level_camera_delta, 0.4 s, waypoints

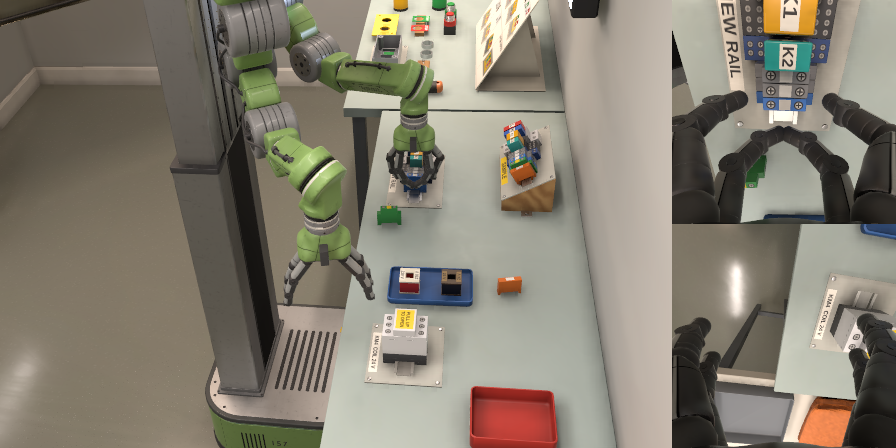R -81 997 1083, 0 100 0, 100 0 4, 126, tips 18 -74 147, 18 74 147, -18 74 147, -18 -74 147. L 109 1091 1548, 0 100 0, 99 0 -12, 66, tips 18 42 146, 18 -40 146, -18 -4 146, -18 5 145. Base. Camera 1142, -4 62 79, 100 7 0

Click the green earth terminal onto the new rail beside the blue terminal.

R500500500i500500500m500500500r500500500 L498497497500500500497t500497500i500500500m500539469r500462470
